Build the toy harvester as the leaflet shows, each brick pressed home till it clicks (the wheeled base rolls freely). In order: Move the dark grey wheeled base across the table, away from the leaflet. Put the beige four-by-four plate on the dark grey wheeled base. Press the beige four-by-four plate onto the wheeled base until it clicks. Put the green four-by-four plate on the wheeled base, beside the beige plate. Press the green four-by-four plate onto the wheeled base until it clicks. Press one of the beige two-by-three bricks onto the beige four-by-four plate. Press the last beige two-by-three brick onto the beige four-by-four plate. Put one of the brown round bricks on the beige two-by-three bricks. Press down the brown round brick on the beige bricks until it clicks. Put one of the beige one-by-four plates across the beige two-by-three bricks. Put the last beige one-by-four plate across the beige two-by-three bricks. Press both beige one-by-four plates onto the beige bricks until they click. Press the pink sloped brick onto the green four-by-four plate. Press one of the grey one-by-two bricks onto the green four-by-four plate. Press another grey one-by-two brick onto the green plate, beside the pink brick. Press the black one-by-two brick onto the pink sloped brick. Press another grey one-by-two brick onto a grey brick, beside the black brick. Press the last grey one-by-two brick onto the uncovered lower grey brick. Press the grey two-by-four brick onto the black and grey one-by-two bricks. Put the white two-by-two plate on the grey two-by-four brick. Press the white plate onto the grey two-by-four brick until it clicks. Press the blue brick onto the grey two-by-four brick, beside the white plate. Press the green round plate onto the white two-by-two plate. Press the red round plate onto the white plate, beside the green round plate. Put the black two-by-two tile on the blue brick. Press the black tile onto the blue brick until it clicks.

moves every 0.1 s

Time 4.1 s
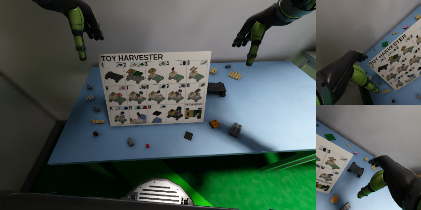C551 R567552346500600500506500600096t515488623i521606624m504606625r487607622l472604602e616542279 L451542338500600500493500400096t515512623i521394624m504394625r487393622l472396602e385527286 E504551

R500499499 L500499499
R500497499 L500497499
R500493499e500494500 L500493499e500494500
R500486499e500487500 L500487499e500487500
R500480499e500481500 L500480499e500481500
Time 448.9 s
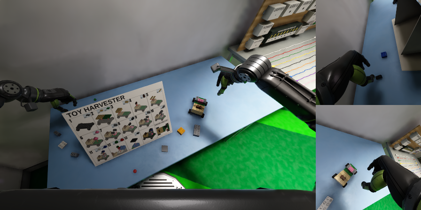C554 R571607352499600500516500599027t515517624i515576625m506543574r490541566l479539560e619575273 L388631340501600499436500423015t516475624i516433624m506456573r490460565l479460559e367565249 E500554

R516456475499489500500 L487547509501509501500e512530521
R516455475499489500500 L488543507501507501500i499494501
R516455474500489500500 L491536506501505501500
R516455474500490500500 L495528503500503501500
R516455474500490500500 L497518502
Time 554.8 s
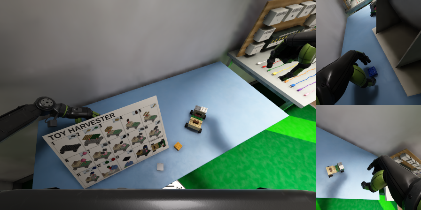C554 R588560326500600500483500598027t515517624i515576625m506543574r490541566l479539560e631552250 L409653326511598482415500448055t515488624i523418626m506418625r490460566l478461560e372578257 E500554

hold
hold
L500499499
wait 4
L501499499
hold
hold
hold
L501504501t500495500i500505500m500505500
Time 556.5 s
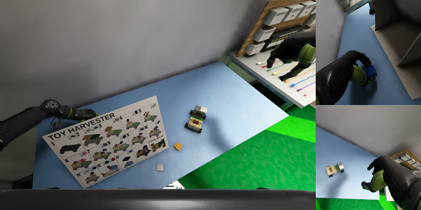C554 R587560325500600500483500598027t515517624i515576625m506543574r490541566l479539560e631552250 L410659327511598482414500449041t515482625i523426626m506426625r490460566l478461560e374582259 E500554

L500505499t500496500i500506500m500505500
Lt500496500i500506500m500505500
Lt500495500i500506500m500505500
Lt500495500i500506500m500505500
Lt500500499i500503500m500505500
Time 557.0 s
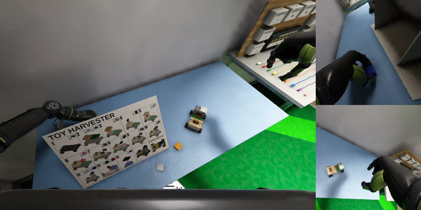C554 R588560325500600500483500598027t515517624i515576625m506543574r490541566l479539560e631552250 L410661327511598482414500449029t515477625i524433626m506433625r490460566l478461560e375582259 E500554

Lt500495499i500502499m500502499
Lt501488497i499504498m500503498r500500498l501500498
Lt501481496i499506498m500505498r500500497
L500498500i499507498m500506498l501500497
L499488501t501484496i499509498m500507497r500500497
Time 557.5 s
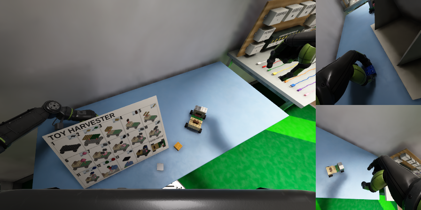C554 R588560325500600500483500598027t515517624i515576625m506543574r490541566l479539560e631552250 L410661327511598482414500449027t515475624i523434625m506433625r490460564l479461558e375582259 E500554

L498476502500499500500m499508497r500500497l501500498
L496462506500496501500l501500498
L494453510501493502500r500500497l500500498
L493448513501490502500
L492447515501488502500r500499497l500500498
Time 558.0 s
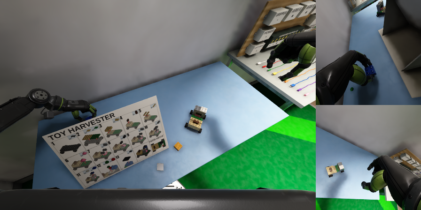C554 R587560325500600500483500598027t515517624i515576625m506543574r490541566l479539560e631552250 L408640332510598484420498440027t515475624i523434625m506433625r490460560l479461554e370573256 E500554

L492447515501486503500
L492447513501485503500l500499498
L494446509501484503500r499499498
L496445505502484503500
L498444501503484504500
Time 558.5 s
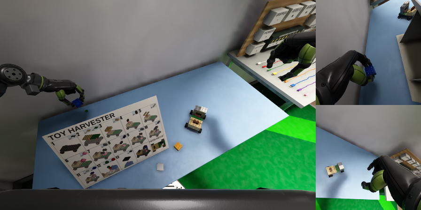C554 R588560325500600500483500598027t515517624i515576625m506543574r490541566l479539560e631552250 L404615338508599488437496422027t515475624i523434625m506433625r490459557l479460552e367562252 E500554

L500445496502484504500r500498499l500499499
L503446490502484503500
L505446486503484503500
L507447483503485503500
L507448481502486503500
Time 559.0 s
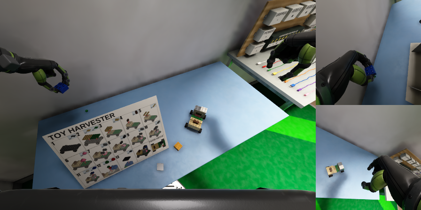C554 R588560325500600500483500598027t515517624i515576625m506543574r490541566l479539560e631552250 L405583333503600496466498406027t515475624i523434625m506433625r490457556l478459551e365553246 E500554

L507450482502488502500
L507454483502490502500
L506463486501493501500
L504473490500496501500
L502485494
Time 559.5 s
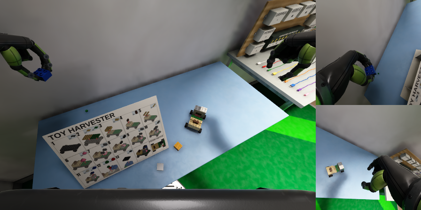C554 R587560326500600500483500598027t515517624i515576625m506543574r490541566l479539560e631552250 L408561326500600500482500402027t515475624i523434625m506433625r490457556l478459551e365551248 E500554

L501495498500500500500
hold
hold
hold
B496493500
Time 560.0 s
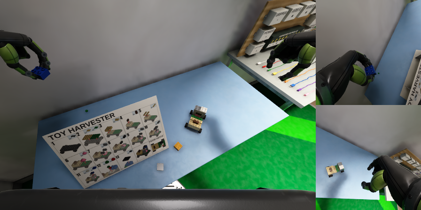C554 R587560326500600500483500598027t515517624i515576625m506543574r490541566l479539560e631552250 L408560325500600500483500402027t515475624i523434625m506433625r490457556l478459551e365551249 E500554

B489481500
B481469500
L508494494 B475459500
B471452500
B469449501
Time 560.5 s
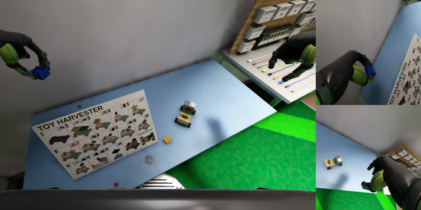C554 R589560325500600500483500598027t515517624i515576625m506543574r490541566l479539560e632552248 L409560324500600500482500402027t515475624i523434625m506433625r490457556l478459551e366551249 E500554

B470451501
B474457500
B480467500
B487478500
hold
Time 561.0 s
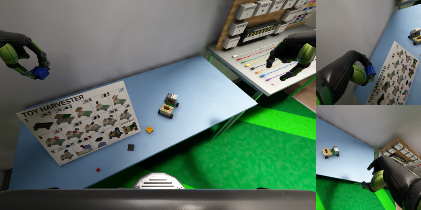C554 R587561326499600500483500598027t515517624i515576625m506543574r490541566l479539560e629552252 L407559325500600500482500402027t515475624i523434625m506433625r490457556l478459551e363551250 E500554

hold
hold
hold
hold
hold
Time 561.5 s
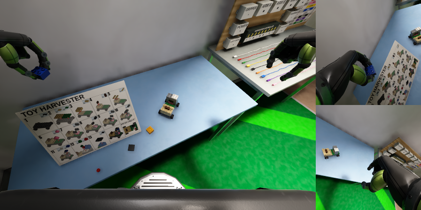C554 R588560325500600500482500598027t515517624i515576625m506543574r490541566l479539560e632552250 L409560325500600500482500402027t515475624i523434625m506433625r490457556l478459551e366551249 E500554

hold
hold
hold
hold
L509504503
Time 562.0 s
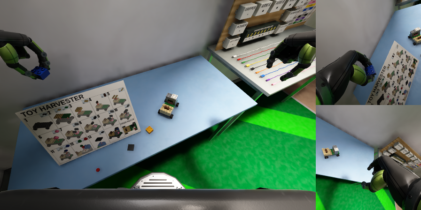C554 R588560326500600500483500598027t515517624i515576625m506543574r490541566l479539560e631552250 L408560325500600500482500402027t515475624i523434625m506433625r490457556l478459551e365551249 E500554

L521510507500501499500
L533516513499502499500
L542520517499502499500
L546523519500503498500
L546524519500503498500
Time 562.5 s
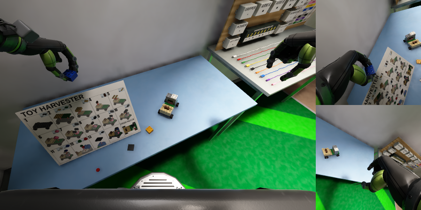C554 R587560326500600500483500598027t515517624i515576625m506543574r490541566l479539560e631552250 L426569333502600499479499402027t515475624i523434625m506433625r490457556l478459551e370558265 E500554

L546524518499503498500
L546523518499503498500
L546523518500504497500
L545523519500504497500
L545524519499504497500e529515529
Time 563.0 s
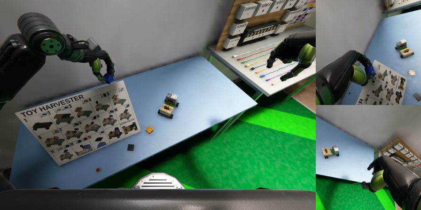C554 R587560325500600500483500598027t515517624i515576625m506543574r490541566l479539560e631552250 L451583344506600496473498404027t515475624i523434625m506433625r490457556l478459551e383568284 E500554

L546524519499504497500e530513527
L546523518500504497500
L545523518500503497500
L545523519500503496500
L544523519500504496500
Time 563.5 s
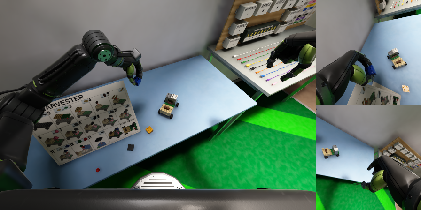C554 R587561325500600500483500598027t515517624i515576625m506543574r490541566l479539560e631552250 L477596354512599493466498406027t515475624i523434625m506433625r490457556l478459551e401576297 E500554

L544524519500504497500
L544524519501503497500
L544525519501503497500
L542526519500503497500
L539531517500503497500
